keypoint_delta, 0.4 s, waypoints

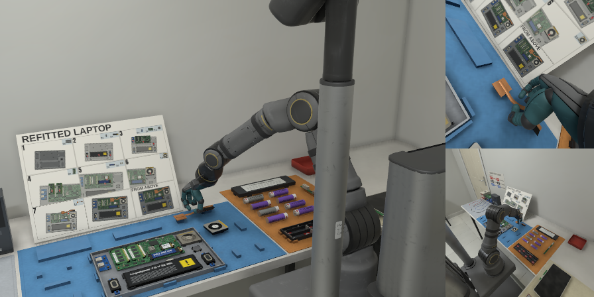R -101 618 1190, 0 99 -10, -67 8 74, 8, tips 15 24 91, 15 54 91, 6 36 62. Base. Camera 637, -1 34 94, 100 2 0

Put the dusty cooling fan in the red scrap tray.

R501474500496501503502500496t500500499i500500500m500500501 B500500500
